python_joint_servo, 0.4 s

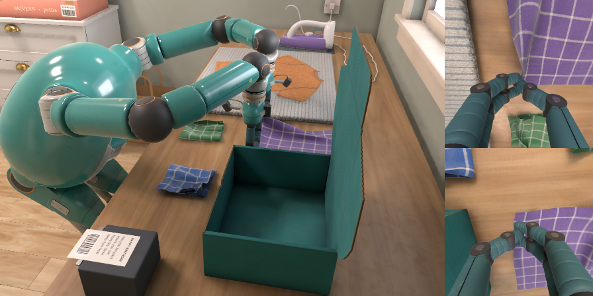R joints 133 57 -76 85 104 -95 -31, 586 -102 818, -1 6 -100, 0 100 6, 0, tips 0 -1 142, 12 1 145, -12 -1 143. L joints 135 54 -79 83 -76 95 -31, 587 95 818, -1 -1 -100, 0 -100 1, 0, tips 0 3 145, 12 -5 146, -12 -4 146. Torso joints 229. Base. Camera 711 -1018 1382, -19 83 -53, 98 22 0
right.servo_j([2.323, 0.986, -1.330, 1.475, 1.813, -1.652, -0.544])
right.gripper.move(0.000)
right.move_thumb(0.000, -0.001, 0.142)
right.move_index(0.012, 0.001, 0.145)
right.move_middle(-0.012, -0.001, 0.143)
left.servo_j([2.361, 0.945, -1.379, 1.445, -1.326, 1.664, -0.541])
left.gripper.move(0.000)
left.move_thumb(0.000, 0.003, 0.145)
left.move_index(0.012, -0.005, 0.146)
left.move_middle(-0.012, -0.004, 0.146)
torso.move(0.229)
base.move(0.000, 0.000, 0.000)

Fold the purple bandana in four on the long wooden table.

right.servo_j([2.321, 0.984, -1.330, 1.476, 1.812, -1.651, -0.541])
right.move_thumb(0.000, -0.009, 0.143)
right.move_index(0.012, 0.008, 0.148)
right.move_middle(-0.012, 0.009, 0.147)
left.servo_j([2.361, 0.943, -1.379, 1.447, -1.326, 1.664, -0.537])
left.move_thumb(0.000, -0.025, 0.125)
left.move_index(0.012, 0.019, 0.133)
left.move_middle(-0.012, 0.020, 0.132)
